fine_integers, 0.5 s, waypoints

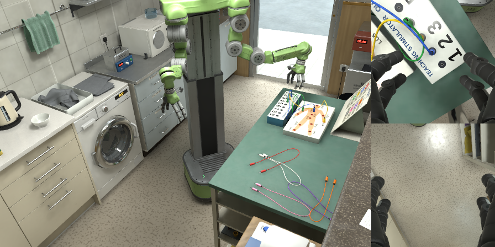R 397 -342 1063, -2 3 -100, 87 48 0, 126, tips 18 -74 147, 18 74 147, -18 74 147, -18 -74 147. L 209 550 949, 5 -23 -97, -100 -4 -5, 80, tips 19 48 146, 18 -48 146, -18 -48 147, -18 48 146. Base. Camera 1977 -622 2111, -80 17 -57, 27 96 -9
39700,-34233,106323,-15784,-26778,-281,12610,1842,-7388,14665,1842,7371,14671,-1842,7371,14671,-1842,-7372,14670,20940,55001,94863,21556,-20873,2962,7997,1862,4817,14640,1842,-4780,14625,-1842,-4804,14674,-1842,4841,14634,0,0,0

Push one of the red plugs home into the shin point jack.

39648,-34131,106373,-15785,-26780,-274,12610,1842,-7381,14669,1842,7362,14675,-1842,7362,14675,-1842,-7362,14675,14201,59724,95892,17279,-24712,4239,7935,1857,4811,14616,1842,-4690,14640,-1842,-4756,14608,-1842,4832,14642,23,-2,0
